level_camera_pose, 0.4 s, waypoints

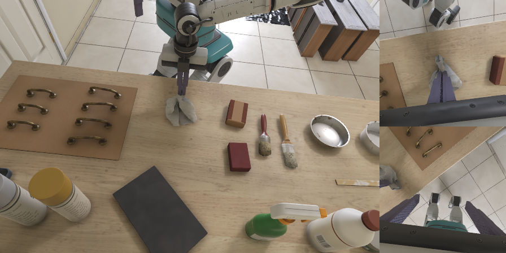R -169 416 750, 0 100 0, -65 0 76, 128. L 23 595 544, 0 100 -1, 100 0 -8, 2. Camera 666, 7 83 55, 100 -8 0
R458604437500600500435500576128 L506649386500600499600500492002

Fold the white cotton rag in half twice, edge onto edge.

L506660390500600499600500492026
